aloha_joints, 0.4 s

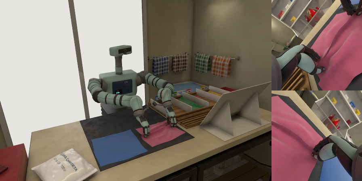R joints 92 32 -74 54 83 -75 72, 702 -104 7, 2 -1 -100, 100 -6 2, 0, tips 13 35 103, 17 47 104, 3 47 104. L joints 83 32 -56 64 75 -83 68, 680 91 8, 2 0 -100, -100 7 -2, 27, tips 13 -18 104, 18 -58 106, 3 -59 105. Torso joints 263. Base. Camera 1540 -539 589, -86 40 -31, 43 90 -5
[1.455, 0.563, -0.986, 1.113, 1.317, -1.451, 1.188, 0.34, 0.013, -0.018, 0.104, 0.018, -0.058, 0.106, 0.003, -0.059, 0.105, 1.610, 0.557, -1.283, 0.951, 1.449, -1.308, 1.263, 0.00, 0.013, 0.035, 0.103, 0.017, 0.047, 0.104, 0.003, 0.047, 0.104, 0.263, 0.000, 0.000, 0.000]

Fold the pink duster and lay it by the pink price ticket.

[1.454, 0.563, -0.986, 1.113, 1.316, -1.450, 1.188, 0.18, 0.013, -0.024, 0.104, 0.018, -0.048, 0.105, 0.003, -0.051, 0.105, 1.610, 0.556, -1.283, 0.949, 1.448, -1.307, 1.262, 0.00, 0.015, 0.048, 0.097, 0.017, 0.038, 0.101, 0.003, 0.044, 0.103, 0.263, 0.000, 0.000, 0.000]
